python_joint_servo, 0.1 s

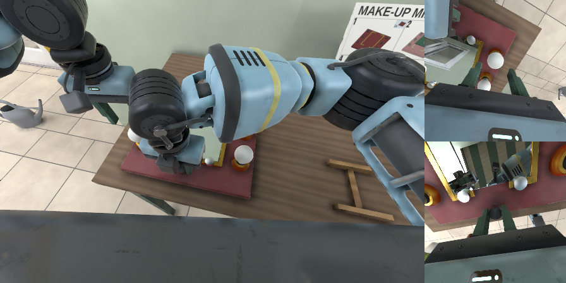R joints 119 0 -88 106 -92 92 116, 351 81 864, -1 0 -100, -18 -98 0, 26. L joints 141 49 -100 121 104 -89 -111, 435 207 940, 0 0 -100, 2 100 0, 57. Torso joints 342. Base. Camera 204 3 1228, 52 2 -85, 4 -100 0
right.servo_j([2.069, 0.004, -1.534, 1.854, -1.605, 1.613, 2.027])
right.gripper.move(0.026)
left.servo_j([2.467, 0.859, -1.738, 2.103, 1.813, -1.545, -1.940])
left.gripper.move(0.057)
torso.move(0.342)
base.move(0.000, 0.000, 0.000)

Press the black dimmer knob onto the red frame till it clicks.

right.servo_j([2.069, 0.007, -1.534, 1.857, -1.604, 1.613, 2.028])
right.gripper.move(0.000)
